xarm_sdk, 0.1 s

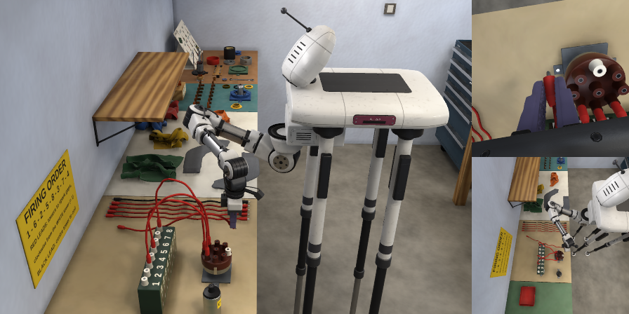R 422 260 169, 5 -1 -100, -10 99 -2, 12. Base. Camera 344 1630 1202, 4 -87 -49, -100 -5 0
arm.set_servo_cartesian([422.5, 260.1, 168.7, -178.9, 3.0, -174.3])
arm.set_gripper_position(95)
base.move(0.0, 0.0, 0.0)

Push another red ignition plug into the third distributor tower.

arm.set_servo_cartesian([432.1, 305.9, 172.5, -179.7, 15.6, -172.9])
arm.set_gripper_position(0)
